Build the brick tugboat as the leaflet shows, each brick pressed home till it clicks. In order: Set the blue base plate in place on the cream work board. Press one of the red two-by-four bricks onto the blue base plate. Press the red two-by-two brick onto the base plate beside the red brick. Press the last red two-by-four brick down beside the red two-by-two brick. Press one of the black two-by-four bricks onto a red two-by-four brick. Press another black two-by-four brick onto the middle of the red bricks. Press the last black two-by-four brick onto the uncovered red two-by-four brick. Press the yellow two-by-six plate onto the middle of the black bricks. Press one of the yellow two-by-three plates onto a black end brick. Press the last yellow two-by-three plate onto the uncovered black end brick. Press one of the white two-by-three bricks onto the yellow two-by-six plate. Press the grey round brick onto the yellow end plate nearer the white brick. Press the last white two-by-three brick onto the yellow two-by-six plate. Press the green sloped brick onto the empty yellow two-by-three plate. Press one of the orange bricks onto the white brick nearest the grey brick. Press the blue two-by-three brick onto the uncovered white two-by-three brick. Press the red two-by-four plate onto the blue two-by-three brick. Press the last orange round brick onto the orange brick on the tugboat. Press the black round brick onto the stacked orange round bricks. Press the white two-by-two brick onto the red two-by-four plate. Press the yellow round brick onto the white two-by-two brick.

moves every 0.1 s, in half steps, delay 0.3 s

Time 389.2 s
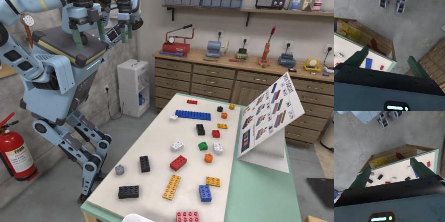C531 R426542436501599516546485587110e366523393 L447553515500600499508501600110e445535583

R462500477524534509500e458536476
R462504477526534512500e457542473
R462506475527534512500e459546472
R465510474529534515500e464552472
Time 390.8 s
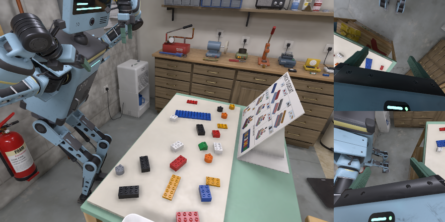C531 R416562418498566575600506497110e357574368 L447553515500600499508501600110e445535583

R547538552491510535500e587528502
R545532564485510535500e597514508
R541528568479510533500e593498515
R537526567476510530500e587488519
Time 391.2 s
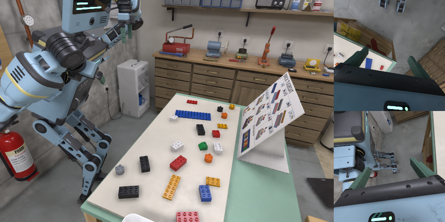C531 R426571426487566574594532488110e375583368 L447553515500600499508501600110e445535583

R533524568471510526500e586476526
R529522566468512522500e578472527
R529520560466516517500e570464530
R532524552465518515500e560460533 Le500500500
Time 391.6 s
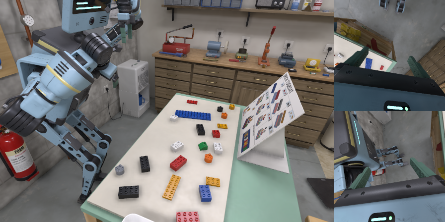C531 R434577441476574563583549474110e395581372 L447553515500600499508501600110e445535583

R536524541465520508500e550458531
R540526530466522505500e542460531
R546526519470524502500e531460526
R550526508471524498500e523462524
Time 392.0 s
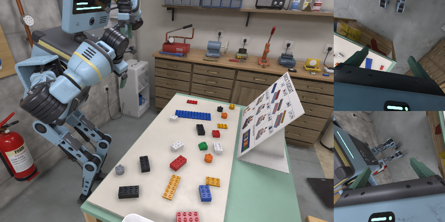C531 R441582453474586545573548451110e409572380 L447553515500600499508501600110e445535583

R552526498474524495500e518464521
R553526490475524493500e513470518
R554524482477524492500e511474517
R551522476479522492500e509476516
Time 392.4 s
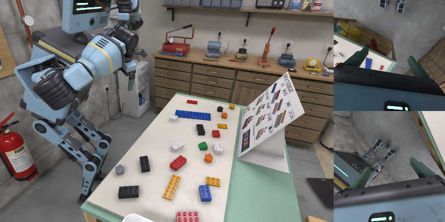C531 R451588455481594529562534429110e414564386 L447553515500600499508501600110e445535583

R548518473479520492500e506478513
R545516470482518491500e504478512
R541514470484516492500e503482510
R535512470486514493500e502486507
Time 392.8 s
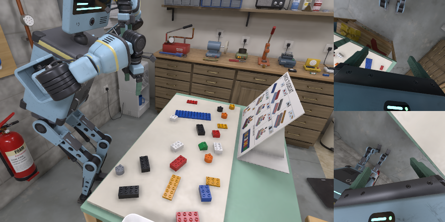C531 R463593451490598516550518416110e416559389 L447553515500600499508501600110e445535583

R529508473488512493500e502488507
R524506477489510494500e504490508
R520504480491508495500e500492504
R514502484493506495500
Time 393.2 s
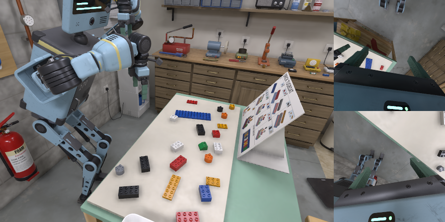C531 R471596445497600506541507409110e417555391 L447553515500600499508501600110e445535583

R508502490494504498500
R504502495
hold
hold
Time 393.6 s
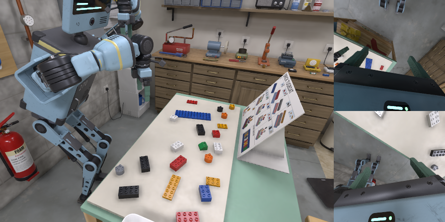C531 R474596441500600500537500407110e417554392 L447553515500600499508501600110e445535583

hold
B501499499
B503496498
B507492495
B512487491
B517482488
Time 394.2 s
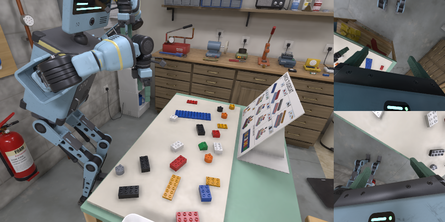C531 R474596441500600500537500407110e417554391 L447553515500600499508501600110e446535582

B520477486
B523474484
B526470481
B528468479
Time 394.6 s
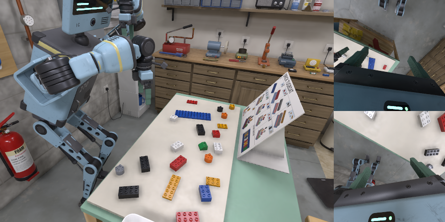C531 R477596431500600500534500406110e419554381 L452553505500600499511501599110e454535571

B530465478
B531464477
B532463476
B533462476
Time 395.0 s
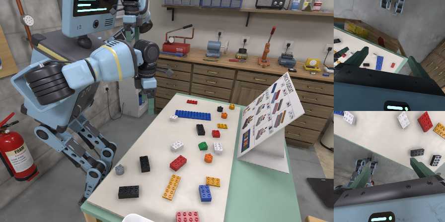C531 R482596409500600500528500404110e421554362 L461553485500600499517501599110e467535550

B533462476
B533462476
R500500500 B531464477
B529466479
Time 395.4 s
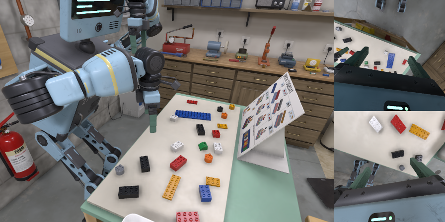C531 R486596382500600500521500402110e422554340 L471553460500600499524501597110e482535523

B527469480
B525472482
B522476484
B518479487
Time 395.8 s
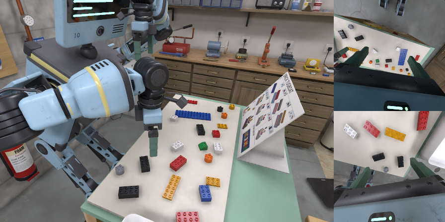C531 R489597357500600500515500401110e422554320 L479553435500600499530501595110e494535499

B514483489
B511488492
B507493495
hold
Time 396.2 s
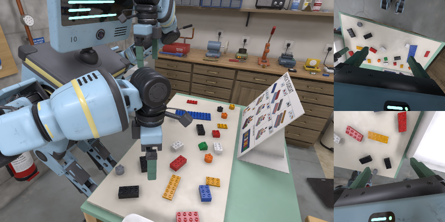C531 R490597340500600500510500401110e421554307 L483553418500600499535501594110e500535483

hold
hold
hold
hold
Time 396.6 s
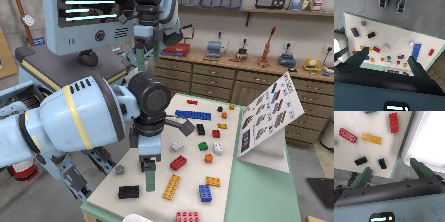C531 R490597335500600500509500400110e421554304 L484553414500600499536501593110e502535480

hold
hold
hold
hold
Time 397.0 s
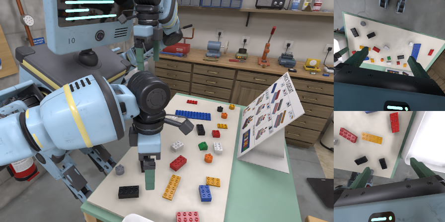C531 R490597336500600500509500400110e421554304 L484553414500600499536501593110e502535480

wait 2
R510512497500500500494 L509514510e503500520
R520524492500500500478 L521532523500498500495e508502541
R537544486 L539552540500496500500e523522558
R552558481500500500479 L550568550500494500496e533540566
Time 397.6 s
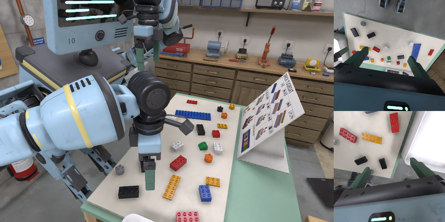C531 R490597335500600500509500400108e421554305 L485554415500600499536501593110e502535481

R561570478 L556578555500492500500e533548572
R562572476500500500481 L556580555500492500496e519538580
R560572477 L556580557500494500500e512536581
R557570478499500497486 L555578559500494500496e513546575
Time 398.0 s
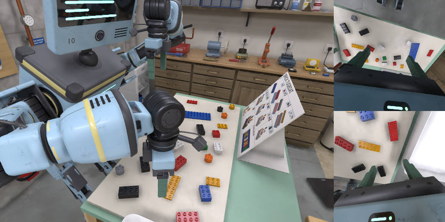C531 R501609332499600500509500400072e429559306 L494568425500600499532501595101e508542495

R552564481 L555578559500494500500e512554566
R542556484 L556580557502494501496e508556565
R525536490 L556578557500494500500e502554565
R510518497 L554578556500494500496e496550563
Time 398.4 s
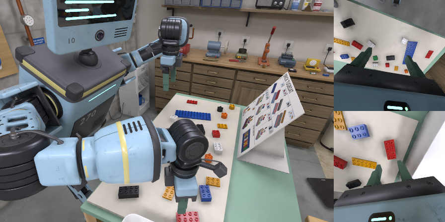C531 R513624327500600500509500400045e438566310 L506585438500600499527501596093e510552512

R502508501500500500500 L554578556500494500500
L555578554500494500497
L556578555501494498500
L556578557501492498496
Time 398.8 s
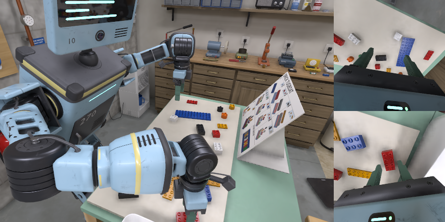C531 R516630326500600500509500400045e441569312 L518603451500600499523501597085e509564526

L554578556500492500500
L553576554500494500500e484528537
L542560541500496500500e487520523
L528536528
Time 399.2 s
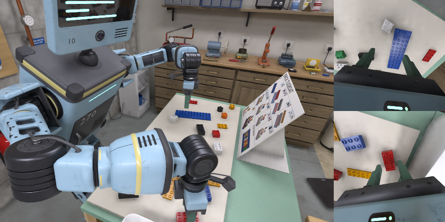C531 R516630326500600500509500400045e441569312 L530620463500600500518500598078e506574536

L512518513501498498500
hold
L500500500
hold
